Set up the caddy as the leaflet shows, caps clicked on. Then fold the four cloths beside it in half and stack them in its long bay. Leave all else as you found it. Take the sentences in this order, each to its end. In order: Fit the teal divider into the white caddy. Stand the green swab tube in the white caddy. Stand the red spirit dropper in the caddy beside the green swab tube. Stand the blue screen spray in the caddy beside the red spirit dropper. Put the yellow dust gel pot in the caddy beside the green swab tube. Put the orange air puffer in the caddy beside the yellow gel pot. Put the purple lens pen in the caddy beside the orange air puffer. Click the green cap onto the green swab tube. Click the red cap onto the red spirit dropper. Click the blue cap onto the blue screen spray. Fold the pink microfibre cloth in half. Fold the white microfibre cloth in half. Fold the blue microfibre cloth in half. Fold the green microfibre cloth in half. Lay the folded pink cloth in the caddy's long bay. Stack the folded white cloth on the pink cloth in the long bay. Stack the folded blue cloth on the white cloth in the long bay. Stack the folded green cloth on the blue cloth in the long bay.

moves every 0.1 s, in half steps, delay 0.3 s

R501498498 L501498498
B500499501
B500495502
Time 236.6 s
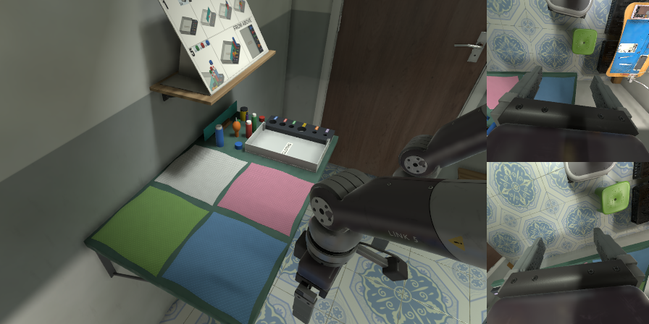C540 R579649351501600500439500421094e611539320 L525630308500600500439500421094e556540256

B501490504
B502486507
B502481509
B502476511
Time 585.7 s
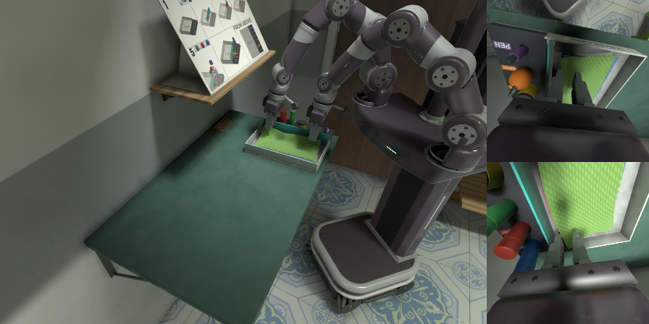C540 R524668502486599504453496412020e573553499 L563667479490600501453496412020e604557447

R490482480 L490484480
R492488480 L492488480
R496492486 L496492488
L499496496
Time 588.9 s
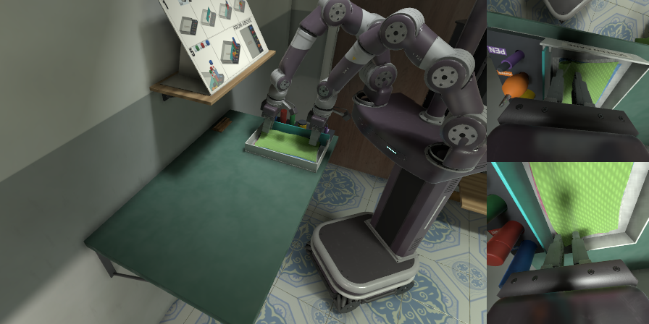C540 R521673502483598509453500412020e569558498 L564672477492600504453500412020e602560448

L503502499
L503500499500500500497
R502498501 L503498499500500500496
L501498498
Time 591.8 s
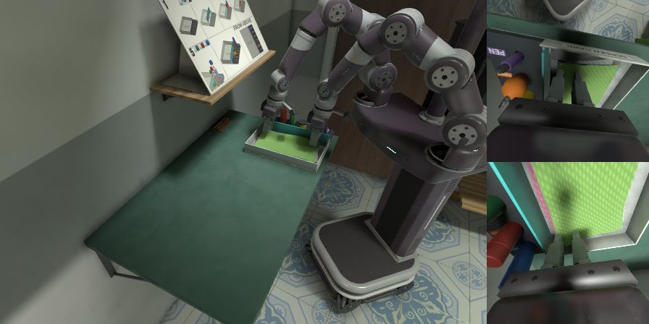C540 R521672502483598509453500412020e570557498 L564671477492600504453500412019e602559447

R501470479 L494470481
R501474479 L496474482
R500478481 L495478483
R501484485 L496484486
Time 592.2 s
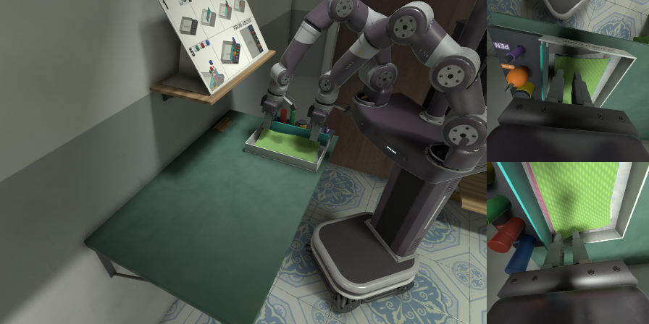C540 R521666499484598510453501412020e572554496 L563665474492600504453500412019e604556444

R501490492 L501492492
R501496496 L501496496
hold
hold
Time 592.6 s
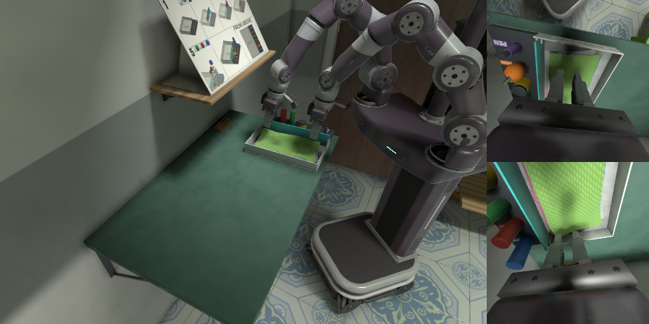C540 R521662495484598510453501412020e575552495 L562661471492600504453500412019e605553441

R501490490500500500540 L501492490500500500540
R501480479499498502540 L501482479500500500540
R498472468499498502540 L498474468502500501540
R499468461500500500535 L497470461502500501540
R497466454 L495466454500500500534
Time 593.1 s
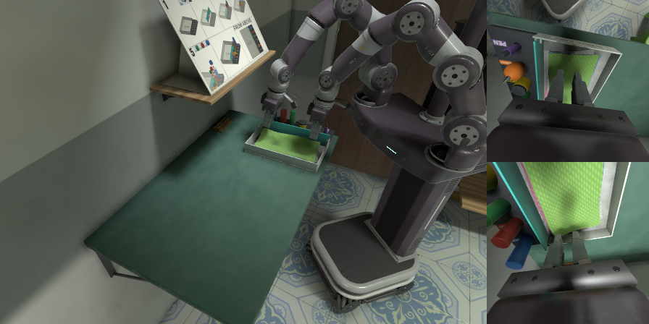C540 R521661495484598510453501412029e575552494 L562660471492600504453500412019e605552440

R496466450 L492464449499500502500
R496468446 L494466443
R496470444 L495470441501500503500
R497474442 L496476439
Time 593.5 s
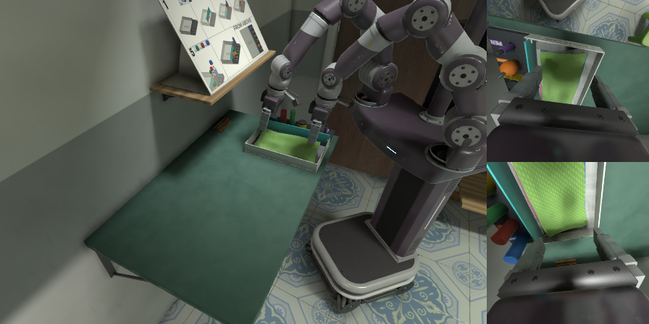C540 R520654485483598510453501412094e579549490 L561653461492600505453500412093e609547432

R497478442 L496480437
R498480440 L494480437
R498482440 L494480437499500502500
R498480440499500502500 L496482437
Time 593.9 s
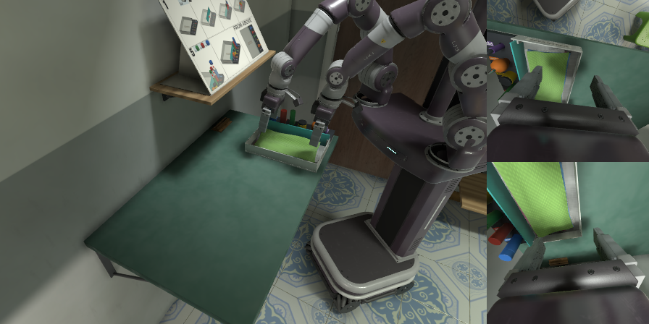C540 R518649475483598510453501412094e579548486 L560648450490599506453501412093e611543426

R498480440 L496482437499498502500
R498480440 L494482437
R498480440 L494482437499500502500
R500484445 L496482444
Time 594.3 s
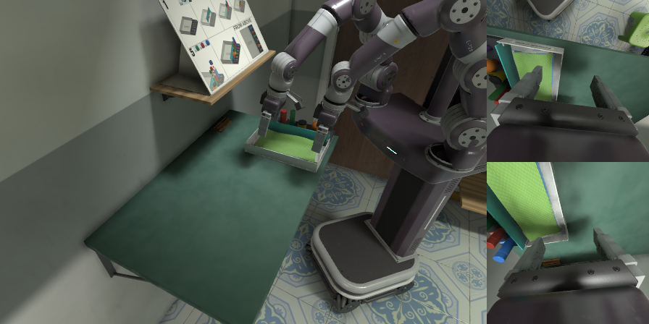C540 R517645461483598510453501412094e579550479 L558644435489599506453501412093e615540417

R500484451 L497484448499500502500
R499486461499500502500 L497488459
R499490472 L498490470
R501494485 L499492485
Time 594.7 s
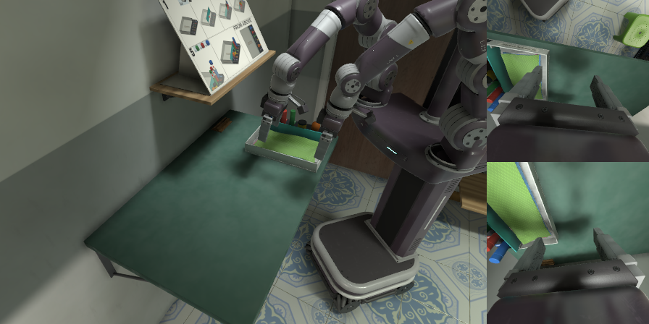C540 R517642449482598510453501412094e579551475 L557640424488599507453501412093e617539413

L501496496
hold
hold
hold
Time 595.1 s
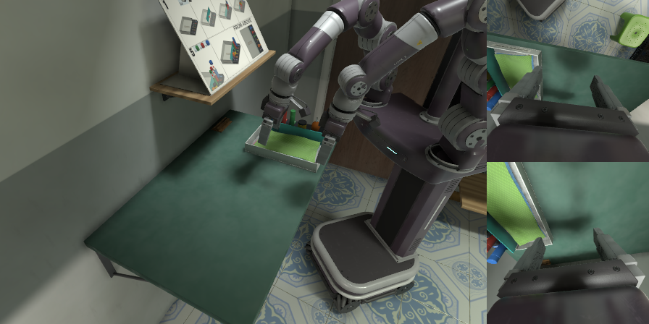C540 R516640443482598510453501412094e579552472 L557638417488599507453500412093e618538411

hold
hold
hold
hold
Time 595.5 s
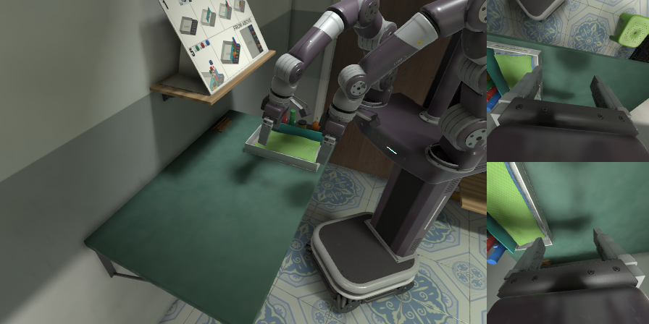C540 R516640443482598510453500412094e579552472 L557638417488599506453500412093e618538411

hold
hold
hold
hold
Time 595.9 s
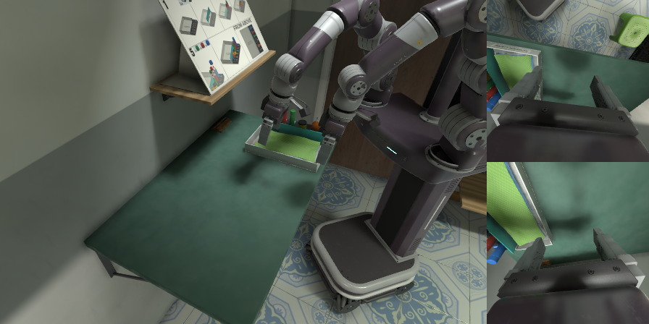C540 R516640443482598510453500412094e579552472 L557638417488599506453500412093e618538411

hold
hold
hold
hold
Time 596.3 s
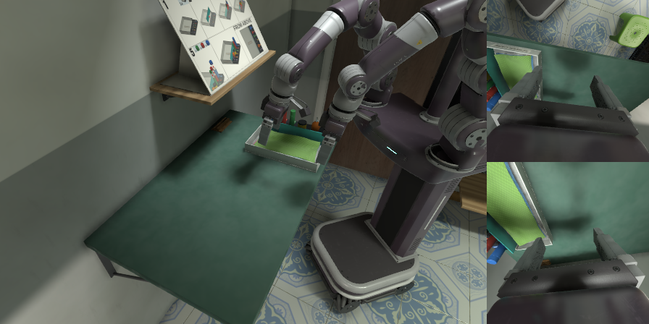C540 R516640443482598510453500412094e579552472 L557638417488599506453500412093e618538411

done
